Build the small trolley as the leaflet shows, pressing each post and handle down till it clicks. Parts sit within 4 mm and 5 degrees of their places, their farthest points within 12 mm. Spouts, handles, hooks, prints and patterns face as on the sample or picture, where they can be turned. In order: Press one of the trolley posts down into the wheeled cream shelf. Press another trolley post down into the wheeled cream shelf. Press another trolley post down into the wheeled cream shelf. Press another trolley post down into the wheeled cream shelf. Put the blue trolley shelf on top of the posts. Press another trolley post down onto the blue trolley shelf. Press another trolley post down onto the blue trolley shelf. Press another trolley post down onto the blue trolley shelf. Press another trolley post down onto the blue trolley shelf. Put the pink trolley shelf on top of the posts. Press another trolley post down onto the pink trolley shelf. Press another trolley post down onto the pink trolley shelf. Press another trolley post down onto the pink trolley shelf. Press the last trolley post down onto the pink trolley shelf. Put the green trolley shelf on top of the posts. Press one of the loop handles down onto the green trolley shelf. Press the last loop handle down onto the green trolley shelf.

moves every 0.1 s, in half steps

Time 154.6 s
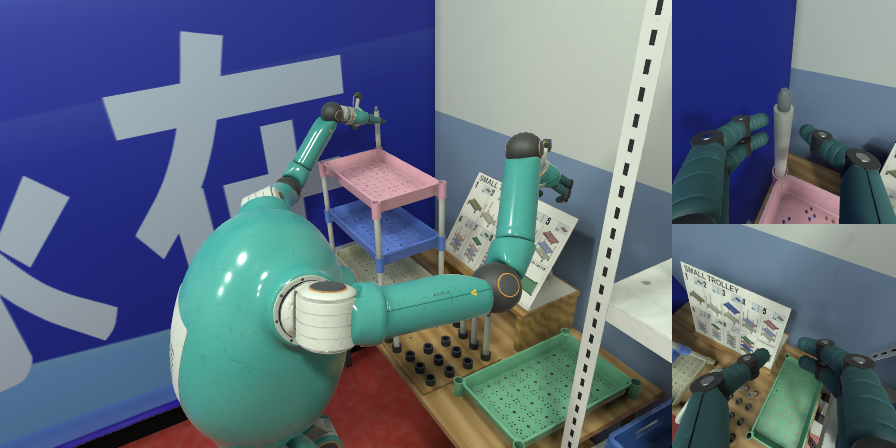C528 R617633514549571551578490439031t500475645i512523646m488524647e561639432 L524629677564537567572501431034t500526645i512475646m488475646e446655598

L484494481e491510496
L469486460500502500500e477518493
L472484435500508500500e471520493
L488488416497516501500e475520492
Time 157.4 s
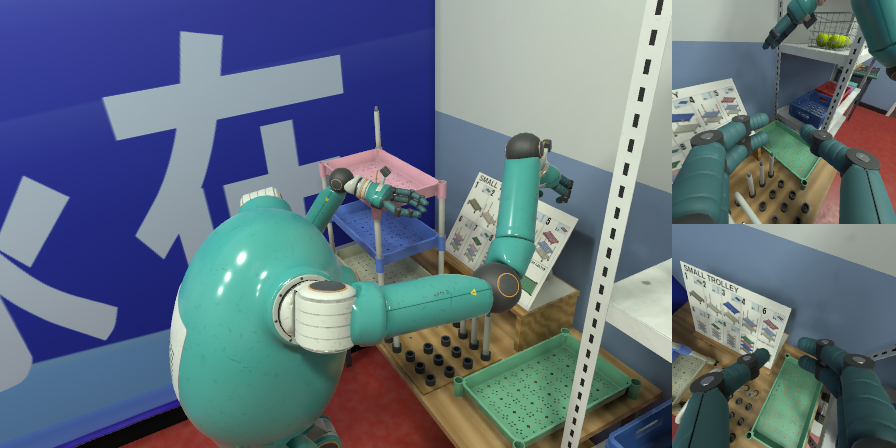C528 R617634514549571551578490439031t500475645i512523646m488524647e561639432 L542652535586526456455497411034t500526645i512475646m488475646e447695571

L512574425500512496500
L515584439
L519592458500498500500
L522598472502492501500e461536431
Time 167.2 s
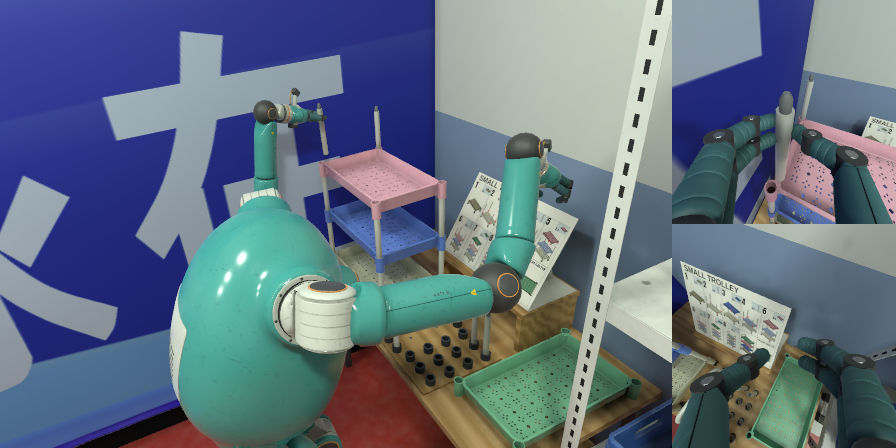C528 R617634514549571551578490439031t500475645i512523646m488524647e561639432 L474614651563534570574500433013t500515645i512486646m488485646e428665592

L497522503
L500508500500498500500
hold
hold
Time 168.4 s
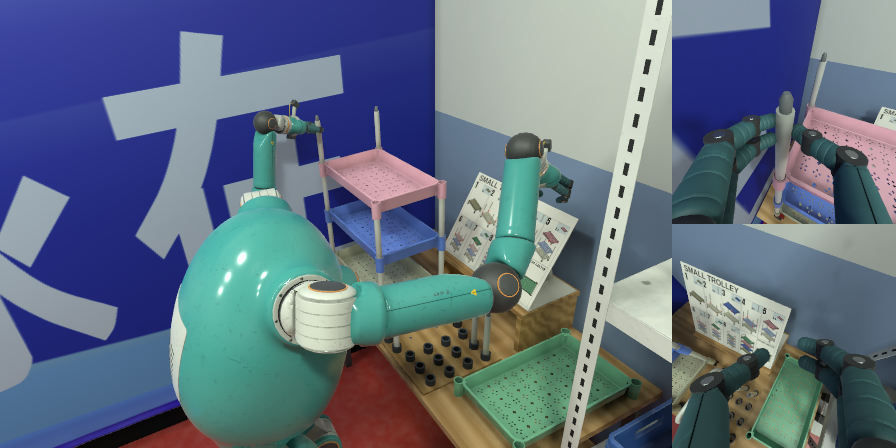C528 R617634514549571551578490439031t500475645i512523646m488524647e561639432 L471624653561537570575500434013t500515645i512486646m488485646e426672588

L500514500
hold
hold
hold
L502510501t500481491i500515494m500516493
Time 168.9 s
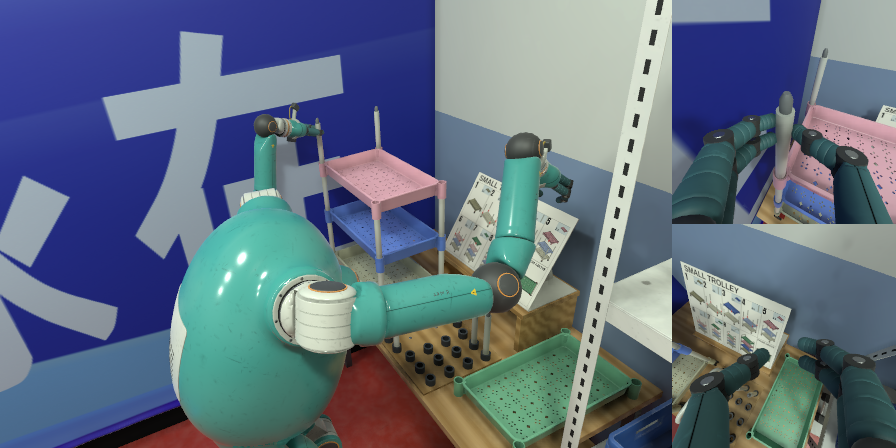C528 R617634514549571551578490439031t500475645i512523646m488524647e561639432 L471626653561537570575500434013t500515645i512486646m488485646e427674587

L501518503t500468481i500525488m500526486
L502522505497500501500t500463475i500530484m500531482
L502526507495500502500i500530484
L504532512492502503500
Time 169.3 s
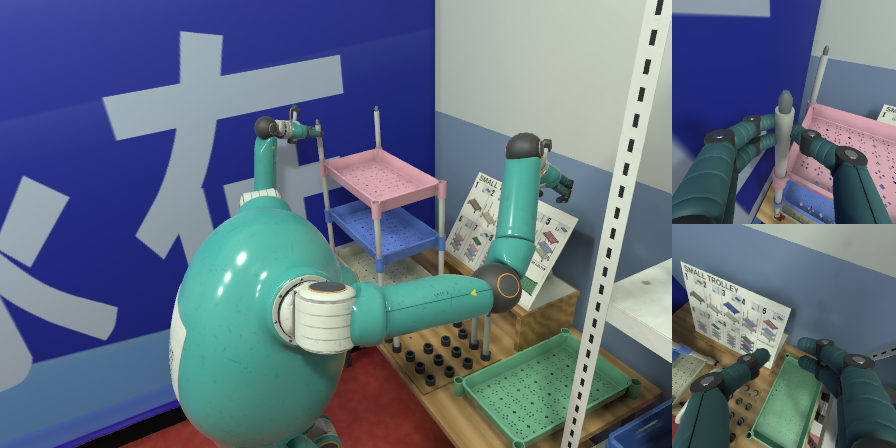C528 R617633513549571551578490439031t500475645i512523646m488524647e561639432 L471628653561536570575500434010t500514644i512486646m488486645e426676586

L505536515i500531483m500530484
L503538514492500503500
L504538512
hold
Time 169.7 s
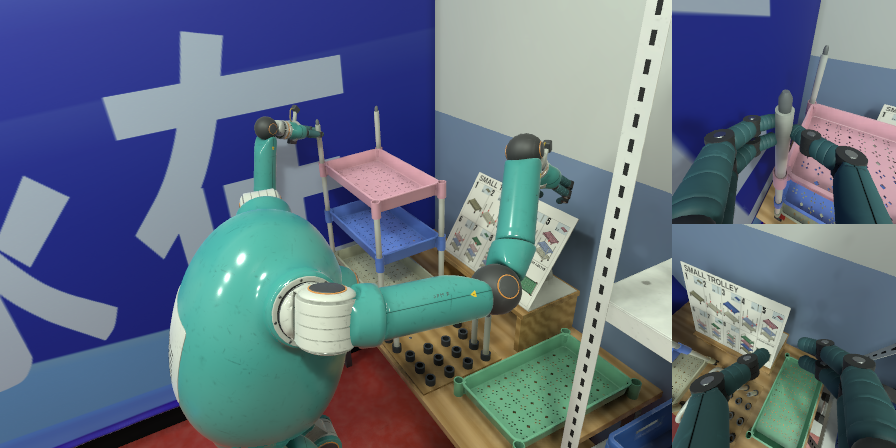C528 R617634513549571551578490439031t500475645i512523646m488524647e561639432 L472628653562536570575500434010t500514644i512487646m488486645e426675586

hold
L502520505495500502500t500472483i500524488m500523489
L501506498497500501500t500490496i500509497m500508497e506502500
L500502500500500500500t500501500i500499500m500499500
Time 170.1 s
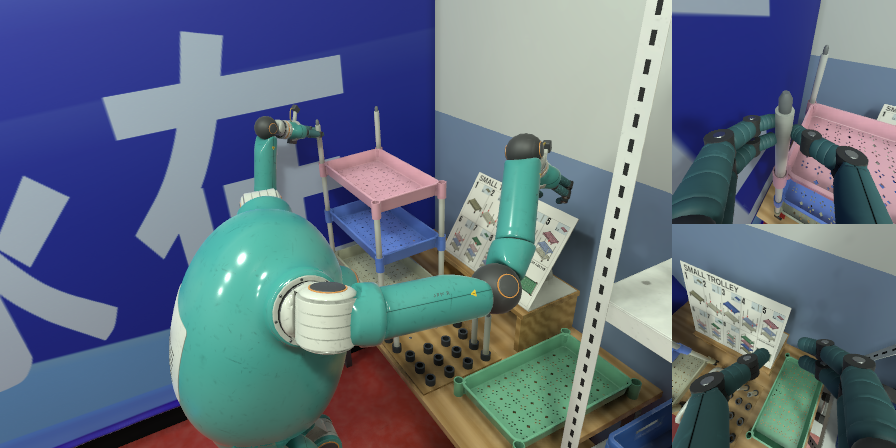C528 R617634514549571551578490439031t500475645i512523646m488524647e561639432 L471627653561537570575501434012t500515644i512486646m488485645e426675587

Lt500502500i500498500m500498500
Lt500503500i500497500m500497500
Lt500503500i500497500m500497500
L500502500t500508501i500492500m500492501
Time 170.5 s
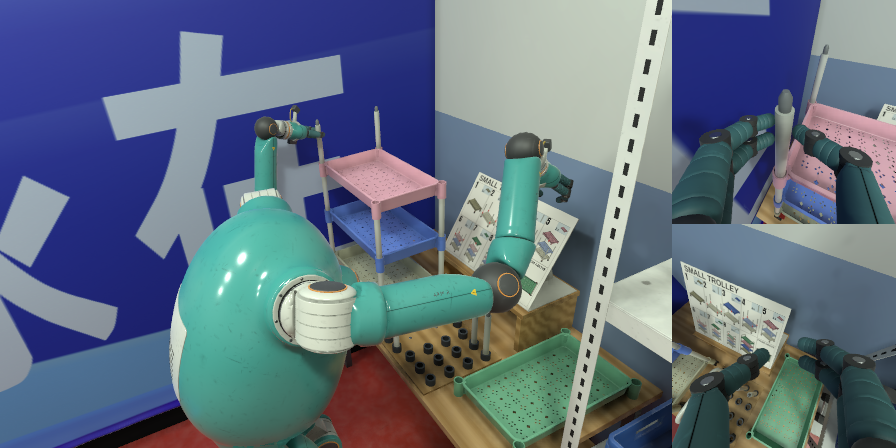C528 R617633514549571551578490439031t500475645i512523646m488524647e561639432 L472628653561537570575500434020t500519644i512482646m488482646e427676586

hold
Lt500506501i500494500
hold
L497498497
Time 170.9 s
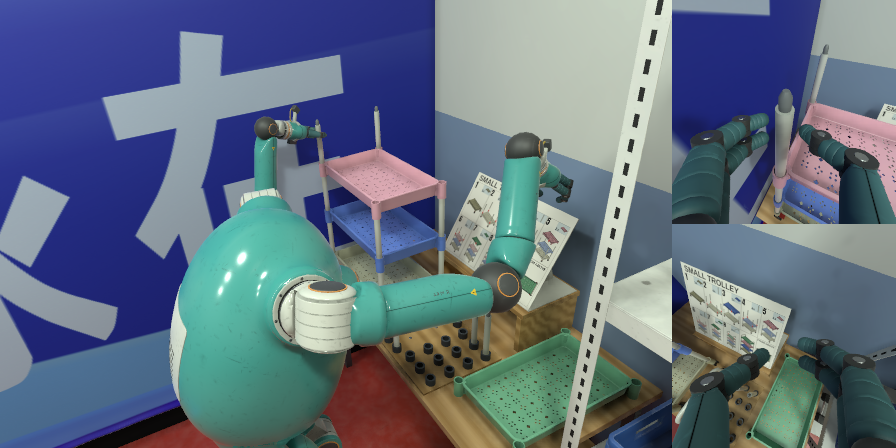C528 R617633514549571551578490439031t500475645i512523646m488524647e561638432 L471628653561537570575500434033t500525645i512475646m488476646e427676586

L484492481
L474486462500502500500e470496495
L487486439502508501500e461498491
L514490426504516501500e458500488
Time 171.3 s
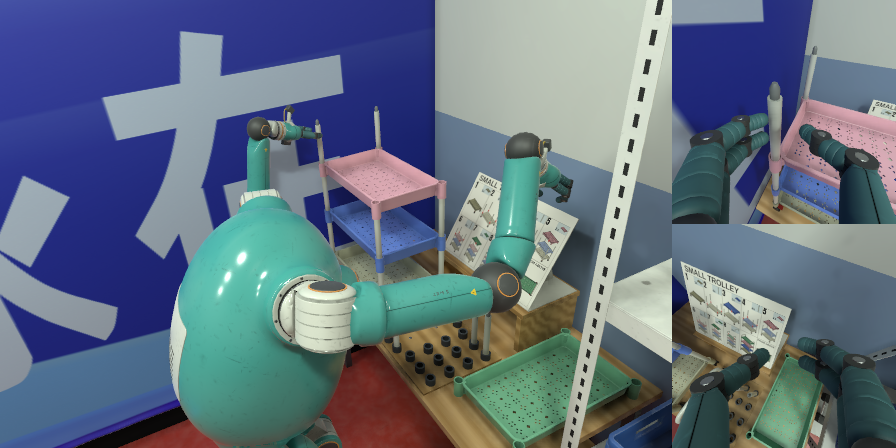C528 R617634514549571551578490439031t500475645i512523646m488524647e561638432 L468625643564536568573501431033t500526645i512475646m488475646e422675585

L550500427506522502500e470504488
L576506433506526500500
L588512436506528500500
L588512436508530501500
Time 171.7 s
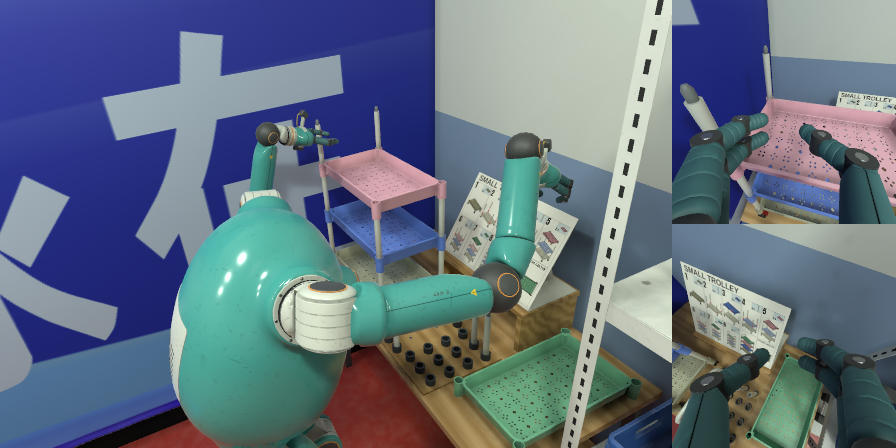C528 R617634514549571551578490439031t500475645i512523646m488524647e561639432 L485626628575533557558506419033t500526645i512475646m488475646e420677584

L586512435507530503500
L583514432507530503500e530510501
L583516432507530503500e532512500
L581516431506530502500e532510502
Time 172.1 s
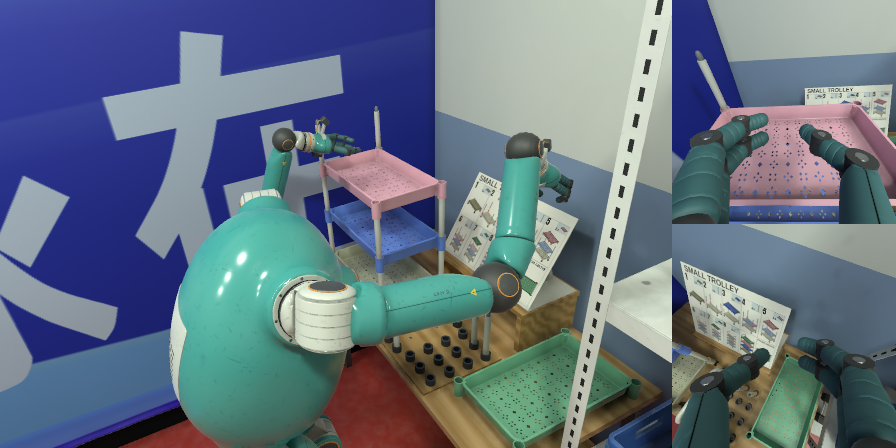C528 R617633514549571551578490439031t500475645i512523646m488524647e561639432 L503629613585532541539512409033t500526645i512475646m488475646e425679584

L577518429506528502500e527506502
L576520427505528504500e527506502
L574520426507528505500e529504503
L571522423507530505500e532502502
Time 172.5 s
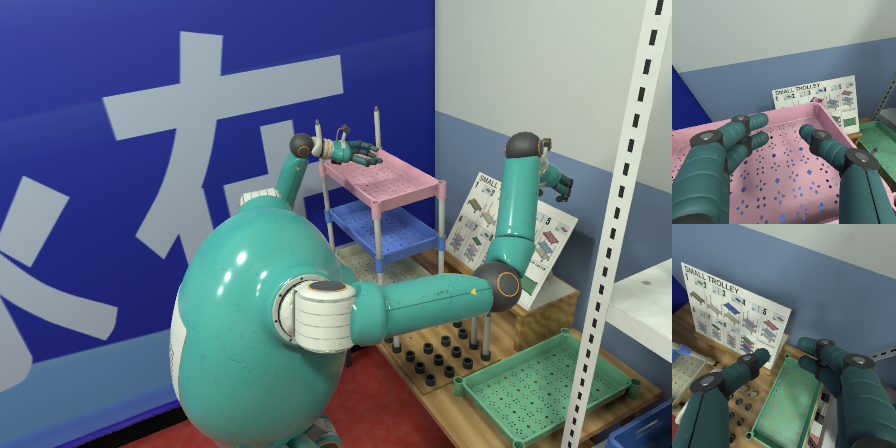C528 R617633514549571551578490439031t500475645i512523646m488524647e561638432 L520633597591533524519517403033t500526645i512475646m488475646e432680584

L567526421505530504500e532504502
L566526420504528506500e533500504
L562530419506528507500e535500505
L557530415506528507500e535500503
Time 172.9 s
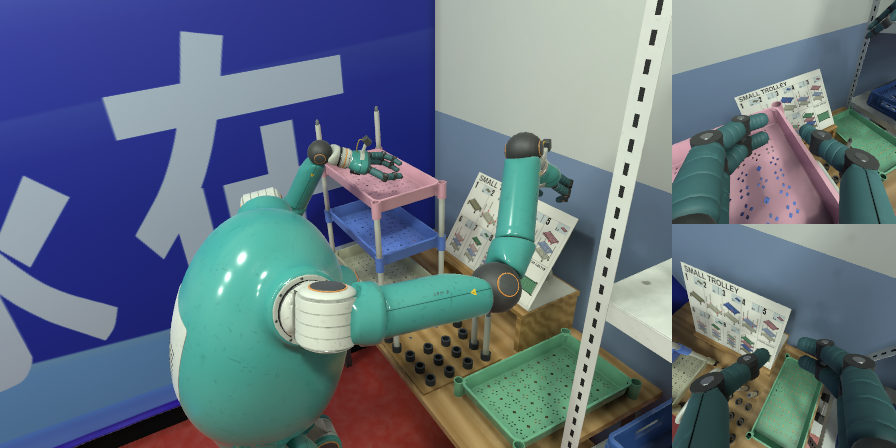C528 R617634514549571551578490439031t500475645i512523646m488524647e561638432 L534640579593537506498521402033t500526645i512475646m488475646e439680585

L551536413503526508500e538500502
L550534412503526508500e540498501
L543540412505526510500e542500497
L538542410504526512500e543500495
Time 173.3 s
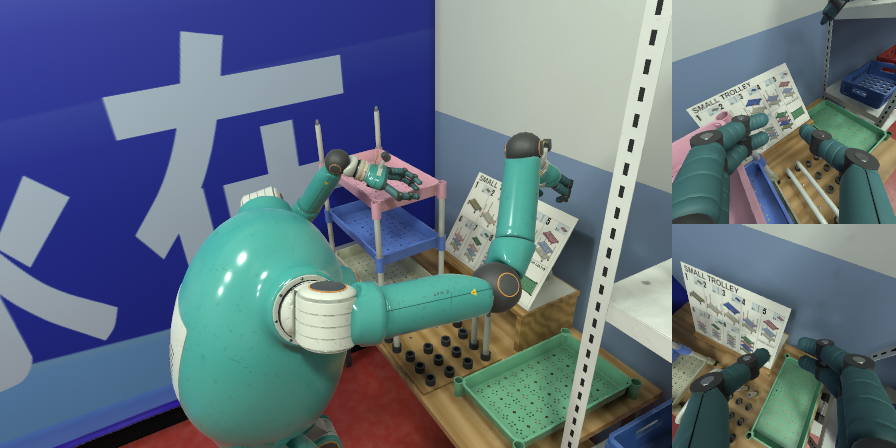C528 R617633514549571551578490439031t500475645i512523646m488524647e561639432 L544648559590543490478523405033t500526645i512475646m488475646e448680585

L533546410502524512500e542506491
L531552411500522511500e540512486
L529560415501518509500e534522479
L527566420499516508500e529528470
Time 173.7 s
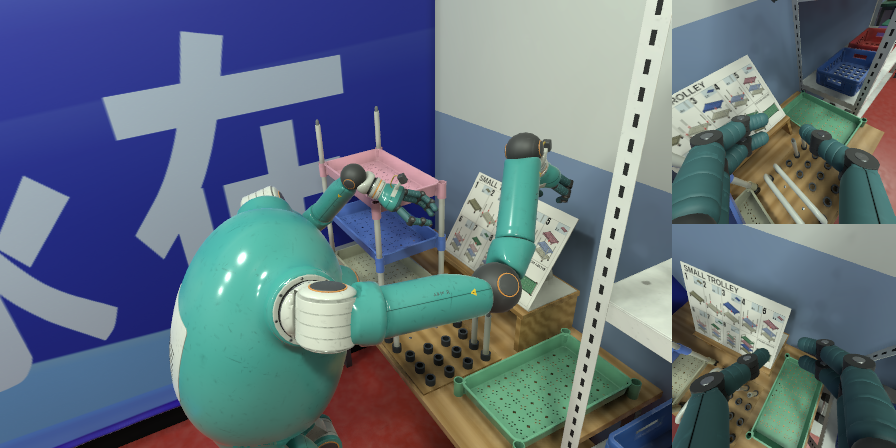C528 R617634514549571551578490439031t500475645i512523646m488524647e561639432 L550660540584550477463522410033t500526645i512475646m488475646e456682582

L528574429498514506500e516538463
L530580441496510505500e503542458
L530592452495504502500e487548452
L528596462494500500500e473550449
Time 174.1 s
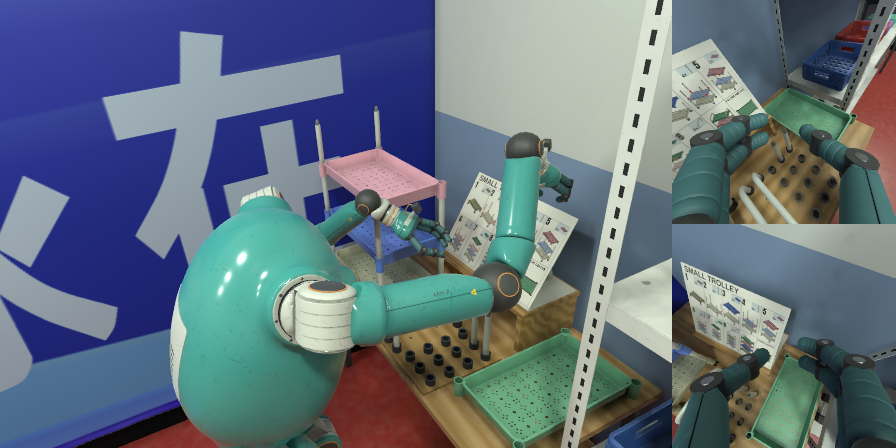C528 R617633514549571551578490439031t500475645i512523646m488524647e561638432 L557678527581551471457518412033t500526645i512475646m488475646e457691573

L527604476490494498500e460552443
L526604489489490496500e452556432
L523608501488486493500e448552426
L522606511488484493500e447542432
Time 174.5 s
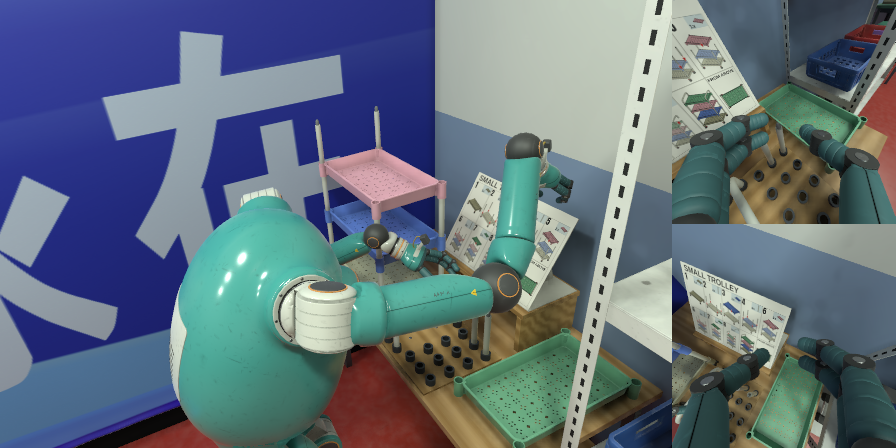C528 R617634514549571551578490439031t500475645i512523646m488524647e561639432 L562701526585546474465512407033t500526645i512475646m488475646e448702559

L520606521486480492500e453530439
L519606527487478490500
L518604531487478490500
L520602531487478490500
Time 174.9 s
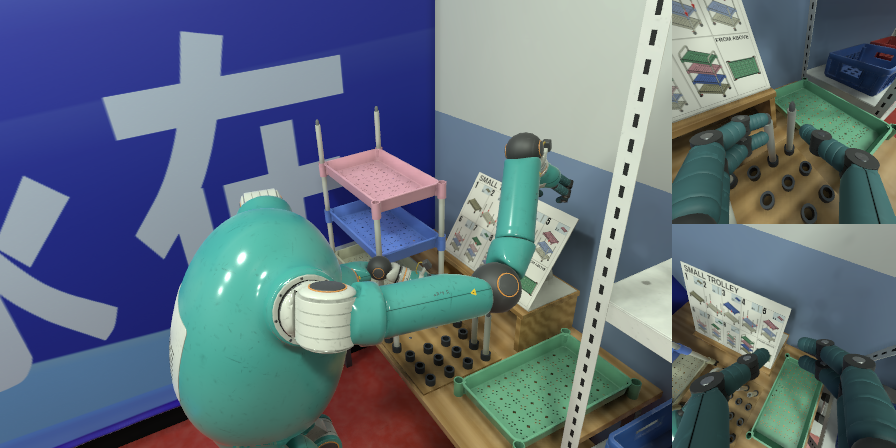C528 R617634514549571551578490439031t500475645i512523646m488524647e561639432 L566724532591539483480504402033t500526645i512475646m488475646e439708548

L523592528488480491500
L524582522492484493500e515514456
L523558511e521510468
L520538504498496499500e522504487
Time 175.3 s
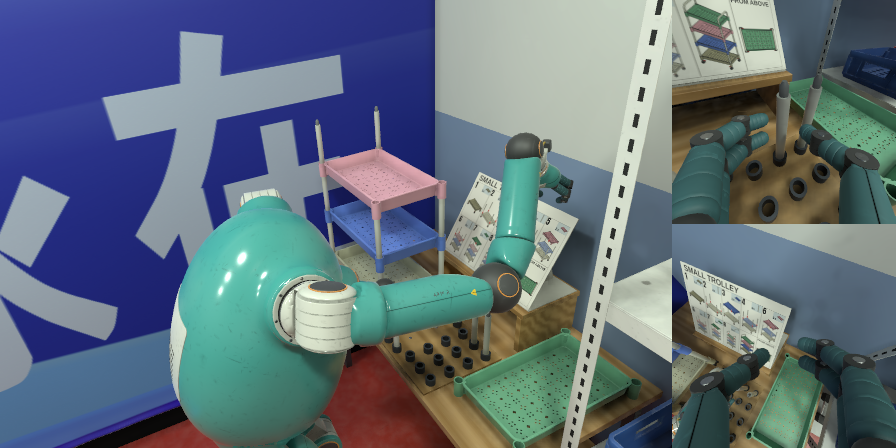C528 R617634514549571551578490439031t500475645i512523646m488524647e561639432 L570739535593534489489500401033t500526645i512475646m488475646e442710540

L513516501
L504506500
hold
hold
hold
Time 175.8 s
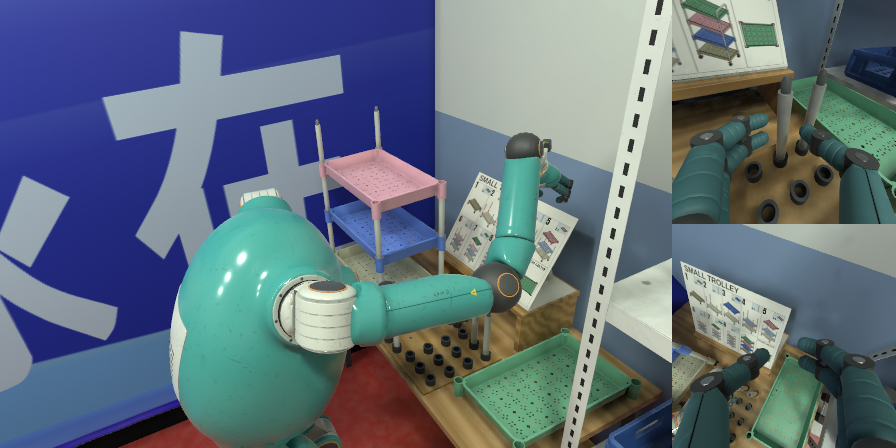C528 R617634514549571551578490439031t500475645i512523646m488524647e561639432 L571741535593534490489500401033t500526645i512475646m488475646e443710540

L516500498
L534500496
L540498496
L534500496t500497500i500503500m500504500
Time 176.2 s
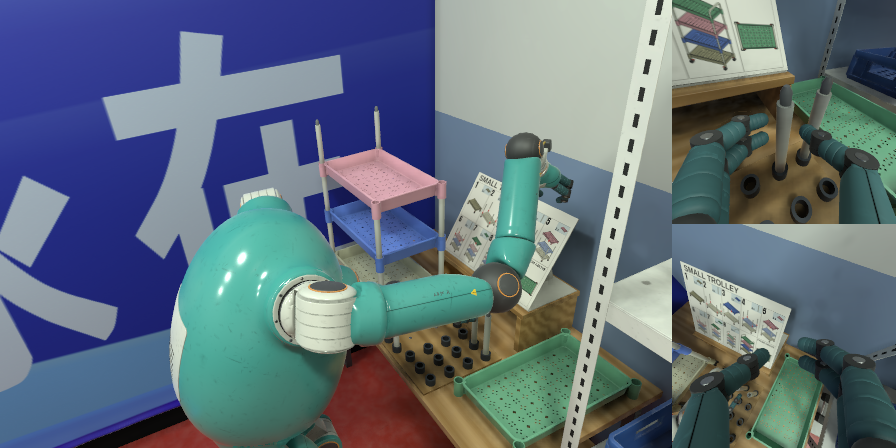C528 R617634514549571551578490439031t500475645i512523646m488524647e561639432 L578740535593534490489500401033t500526645i512475646m488476646e449710540

L520500497t500489500i500511500m500512500
L509500499t500489500i500511500m500511500
Lt500498500i500501500m500502500
Lt500495498i500504499m500504498
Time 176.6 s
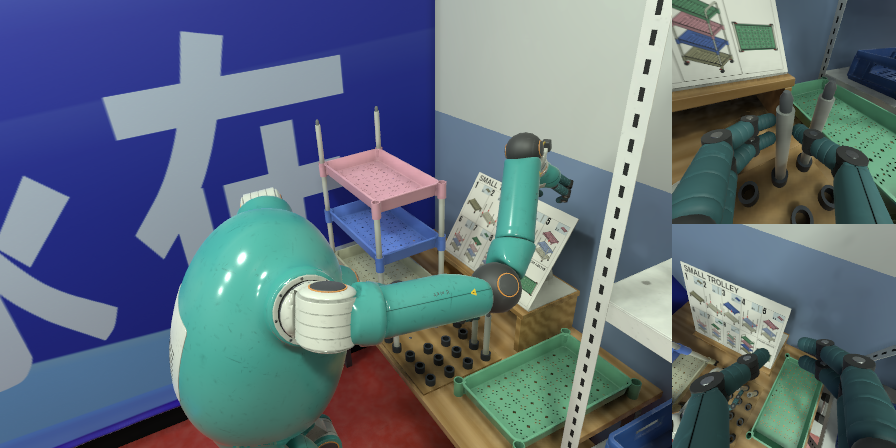C528 R617634514549571551578490439031t500475645i512523646m488524647e561639432 L580741534593534490489500401018t500518645i512483646m488483647e452710540

L500500500t500491496i500506498m500508497
Lt500488496i500509497m500510497
hold
hold
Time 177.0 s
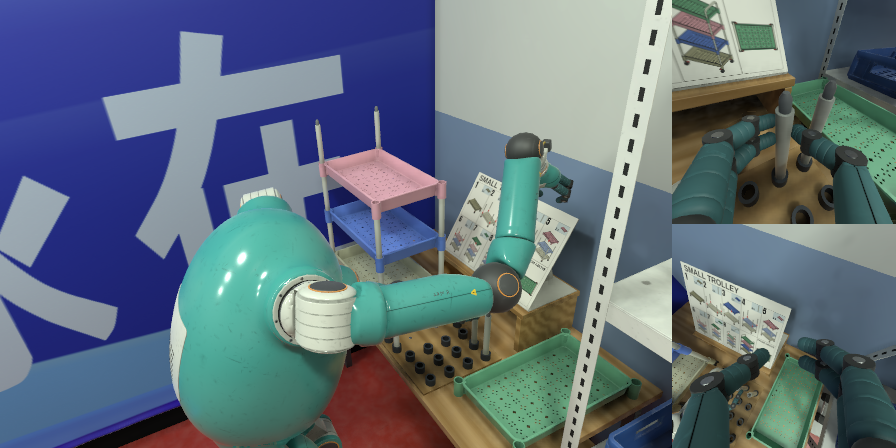C528 R617634514549571551578490439031t500475645i512523646m488524647e561639432 L580741534593534490489500401013t500515645i512485646m488485646e452710540

hold
L500482500
L500460500
L497440497
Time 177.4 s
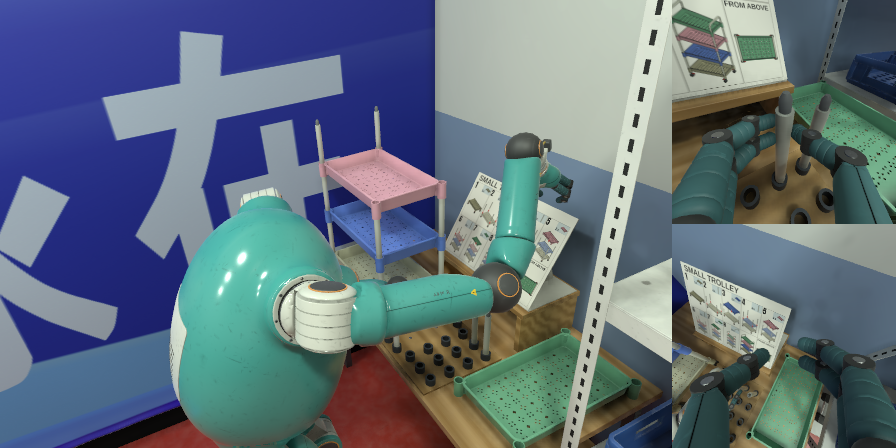C528 R617634514549571551578490439031t500475645i512523646m488524647e561639432 L580735534593534490489500401013t500515645i512485646m488485646e451710539

L492428493501502498500
L482418485500508496500
L469414475498514495500
L456414465497518492500
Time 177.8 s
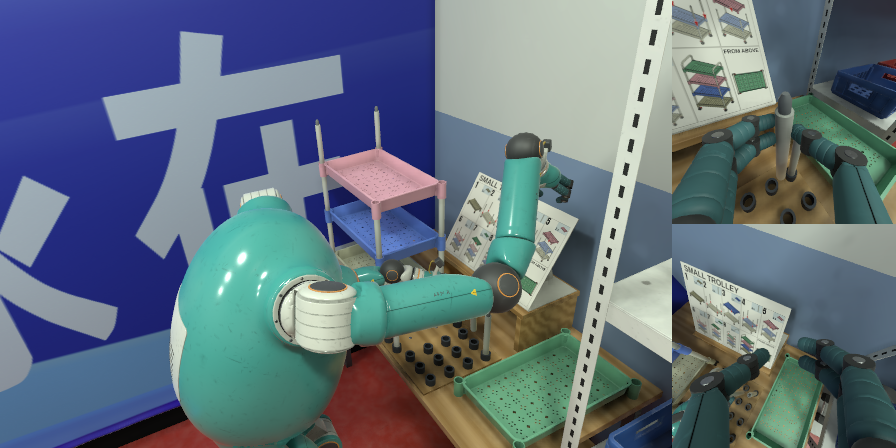C528 R617634514549571551578490439031t500475645i512523646m488524647e561639432 L575717530593531483483499402013t500515645i512485646m488485646e448710540

L449416461497520492500
L447416460497522492500
L450412463497522490500
L450412468497520490500e481486538
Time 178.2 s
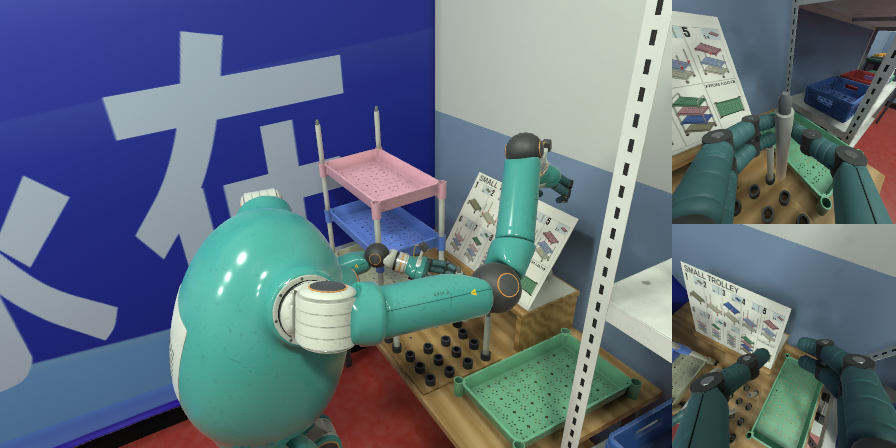C528 R617634514549571551578490439031t500475645i512523646m488524647e561639432 L564698522592525469468499405013t500515645i512485646m488485646e441708548

L451410472497520492500e488486536
L453406477498518493500
L459402484498516493500
L463400496498512493500
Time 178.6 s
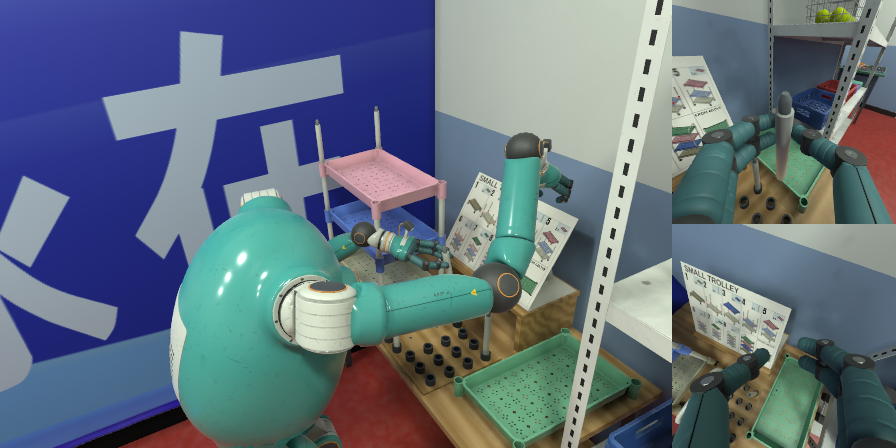C528 R617634514549571551578490439031t500475645i512523646m488524647e561639432 L555678518588520458457499410013t500515645i512485646m488485646e440704556

L468400509500508496500
L478402528501502498500
L491408546502496501500
L502416561504492501500
